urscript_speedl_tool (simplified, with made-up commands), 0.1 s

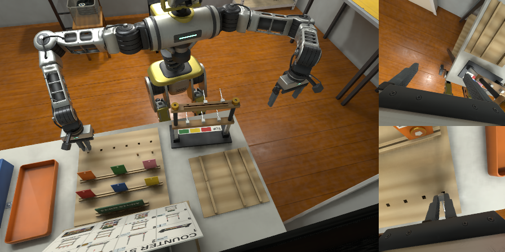R -424 844 454, 2 100 -9, -98 0 -21, 13. L 395 644 579, 0 100 0, -92 0 -39, 110. Base. Camera 898, 2 83 56, 100 -3 0

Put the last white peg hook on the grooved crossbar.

right: speedl(in_tool([0.041, -0.164, -0.105, 0.00, 0.00, 0.00]), a=5)
right: rq_move(255)
left: speedl(in_tool([0.000, 0.000, 0.000, 0.00, 0.00, 0.00]), a=5)
left: rq_move(0)
set_base([0.000, 0.000, 0.00])
